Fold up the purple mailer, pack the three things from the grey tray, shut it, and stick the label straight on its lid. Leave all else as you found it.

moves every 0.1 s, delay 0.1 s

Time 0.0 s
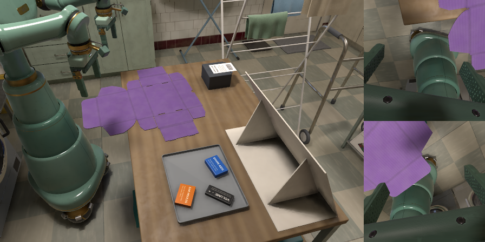C543 R424629435500600500486500401110e364568396 L421636529499600500487500401110e353593550

hold
Le504500511
Le510499528
L500499500e517496541
Le521492545
Le524487545
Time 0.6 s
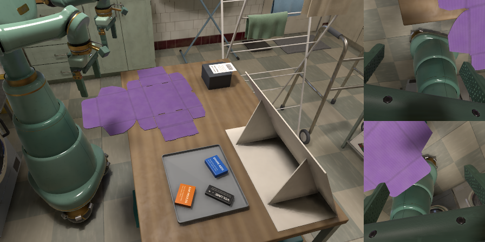C543 R424629435500600500486500401110e364568396 L421636529500600501487501401110e357593560

L499500500e526483543
Le528479540
L499500500e529476535
Le529473531
Le530471526
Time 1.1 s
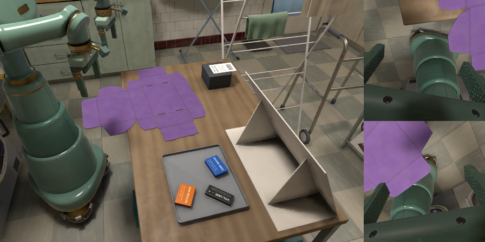C543 R424629435500600500486500401110e364568396 L421636529500600501487501401110e371584580

L499499500499501501500e529470522
R499499500 Le528469517
Le528468513
L499500500e527467509
Le526467506
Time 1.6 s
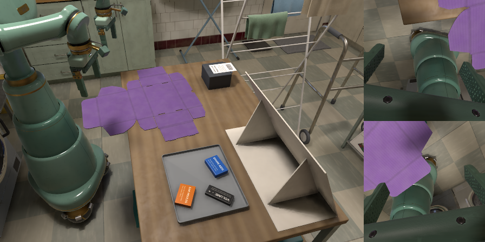C543 R424629435500600500486500401110e364568396 L421636529500600501487501401110e386568590

Le525467502
Le524467499
Le523467495
L499499500e522467492
Le519470490
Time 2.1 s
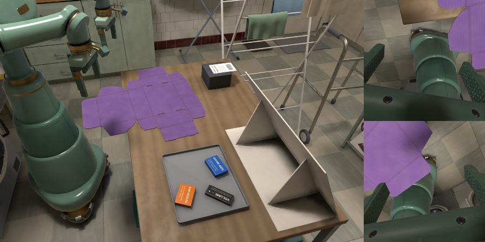C543 R424629435500600500486500401110e364568396 L421636529500600500487500401110e401548590

hold
hold
hold
hold
Re503495497
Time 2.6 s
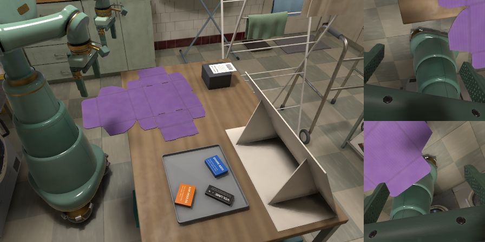C543 R424629435500600500486500401110e364568396 L421636529499600500487500401110e403544588

Re509485492
Re513477488
Re514474489
Re514474491
R499499500e515473493
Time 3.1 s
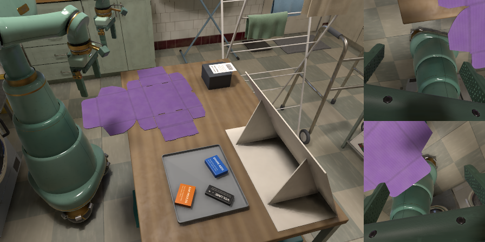C543 R424629435501600499486499401110e370557391 L421636529499600500487500401110e403544588

R499500501e515474496
Re514474498
Re514474500
R499499500e514474501
Re512478502
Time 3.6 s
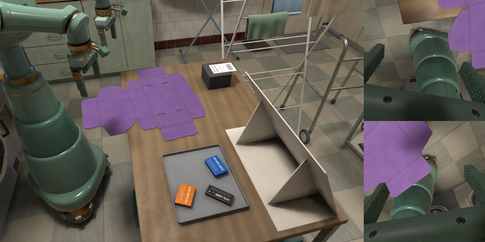C543 R424629435501600499486500401110e376546390 L421636529499600500487500401110e403544588

hold
hold
R499500499
hold
hold
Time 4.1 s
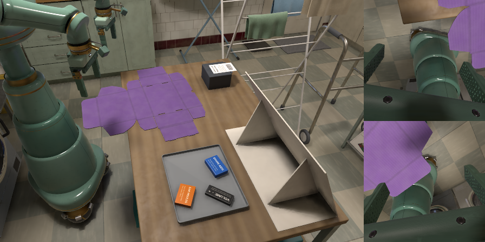C543 R424629435501600500486500401110e379540391 L421636529499600500487500401110e403544588

B501497504
B505488514
B511476528
B516464541
B520454552
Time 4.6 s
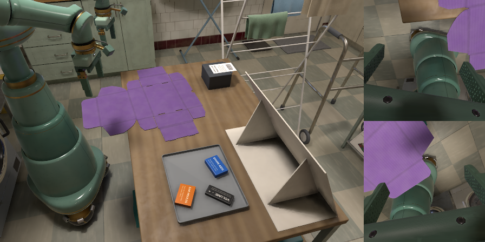C543 R429629435501600499492499400110e384540388 L421636528500600500492500400110e401544586

B524447561
L500500500 B527443567
B528442569
B527443567
B525447562
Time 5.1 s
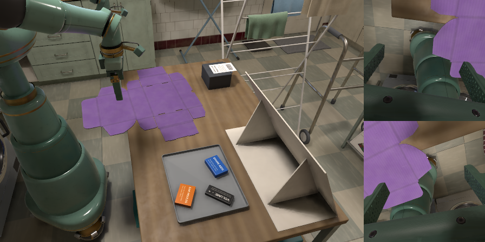C543 R453629431501600500515500401110e418540376 L423636520499600500515500401110e390544573

B522453554
B517462544
B511472531
B506485516
hold
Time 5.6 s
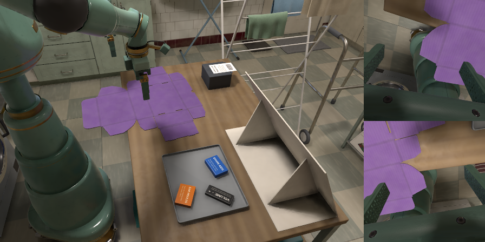C543 R470629431500600500530500405110e446540372 L426636514499600500531500405110e384544561

hold
hold
hold
hold
hold
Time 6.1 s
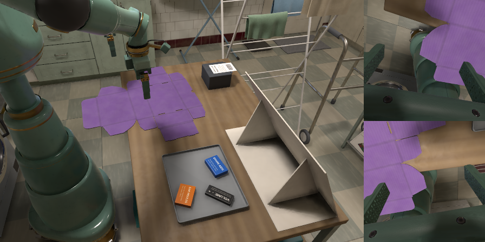C543 R470629432501600500530500405110e448540372 L426636514499600500531500405110e384544560

hold
hold
hold
hold
Re501501499 Le500501501
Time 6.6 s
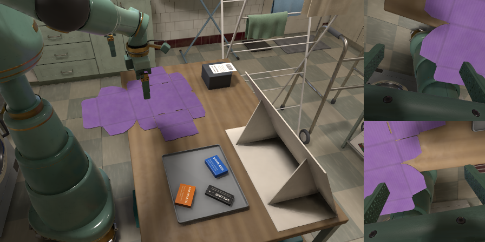C543 R469629432501600500530500405110e448540372 L425636515499600500531500405110e384544560

hold
R499499500e501503498 L499499500e500502502
Re501503498 Le500503503
Re501504497 Le500504503
Re502504497 L500499500e500504503
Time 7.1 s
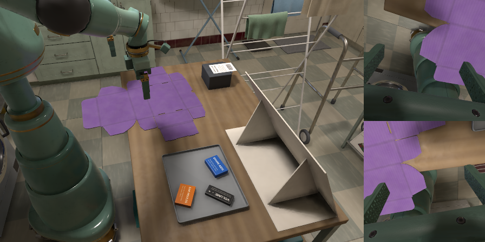C543 R469629432501600500530500405110e448542370 L425636514499600500531500405110e384545562

R500499500e502505497 Le500505504
Re502506497 Le500506504
Re502506497 Le500506504
Re502506497 Le500506504
R500499500e502507496 Le500507504
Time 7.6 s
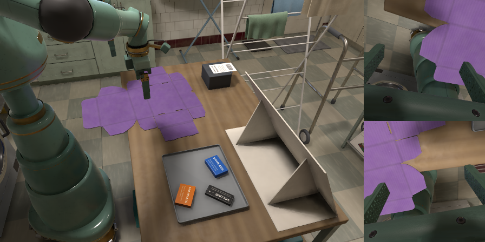C543 R469629432501600500530500405110e449545369 L426636515500600500531500405110e384548564

Re502507496 Le500507504
Re502508496 Le500507504
Re502508496 Le500508505
Re502509496 L500499500e500508505
Re502509496 Le500508505
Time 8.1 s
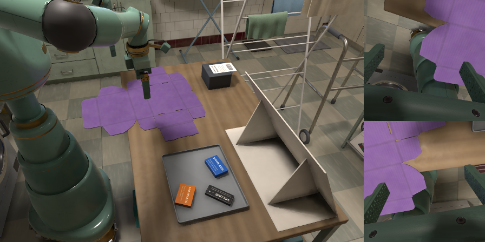C543 R469629432501600500530500405110e450548367 L425636514500600500531500405110e384551566

R500499499e502509496 Le500508504
Re502509497 L499500500e500508504
Re502508497 Le500508504
Re502509498 Le501508504
R500500500e502510498 Le501508504
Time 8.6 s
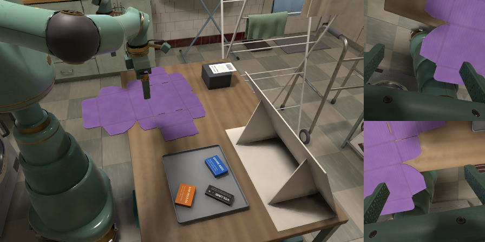C543 R469629432501600500530500405110e451553365 L425636514500600500531500405110e383556568

Re502510498 Le501509504
Re502509498 Le501509504
Re502510498 Le501509504
Re502511498 Le501509503
Re502510498 Le501509503
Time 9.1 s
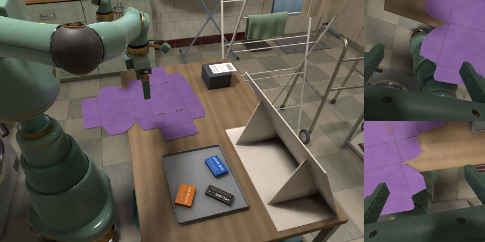C543 R469629432501600500530500405110e452558363 L426636514500600500531500405110e384560570

Re502509498 Le501509503
Re502510498 Le501509503
Re502510499 Le501508503
Re502510499 Le501509503
Re502510499 Le501510503
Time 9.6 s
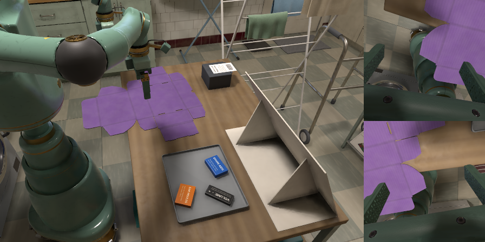C543 R469629432501600500530500405110e453563362 L426636514500600500531500405110e384565572

Re502509499 L500500500e502508502
R500500500e502510499 Le502508502
R500500499e502511499 L499500500e502509502
Re502511500 Le502510502
Re503511500 L499500500e501510502
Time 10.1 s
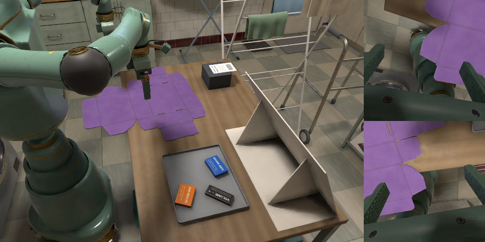C543 R469629432501600500530500405110e454568361 L426636514500600500531500405110e384570573

R500500500499500500500e503510501 Le502510502
Re502508501 Le502508501
Re502508500 L500501500e501507500
Re501507500 Le502507501
Re501507500 Le502507501
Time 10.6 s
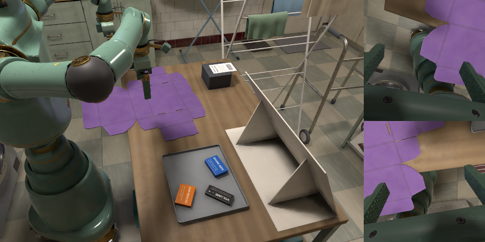C543 R469629432501600500530500405110e455573361 L426636514500600499531500405110e385574574

Re501506500 Le501505501
Re501505500 Le501504500
R499501500e501505500 Le501504500
Re501505499 L499501500
Re501504500 Le501504500
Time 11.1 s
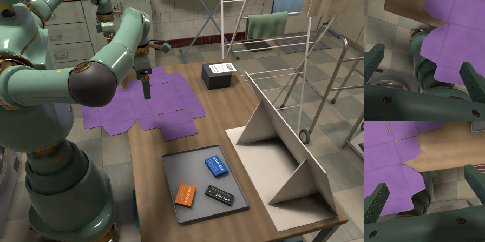C543 R469629432501600500530500405110e455576361 L426636514500600499531500405110e385577574

hold
Re500502500 L500501500e502503500
R500501500
hold
R500500500
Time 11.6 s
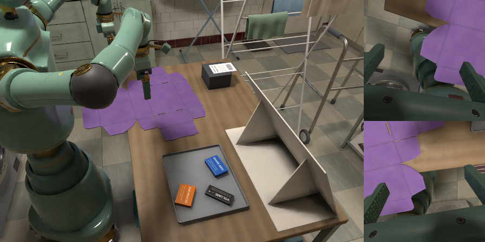C543 R469629432501600500530500405110e456578361 L426636514499600499531500405110e385578575

hold
hold
R497520508500500500460 L510514509501500500460
R495540517500499500460 L519528518501500500460
R495551522500499500460 L524536522500500500460
R495550523501499500460 L524536522500500499460
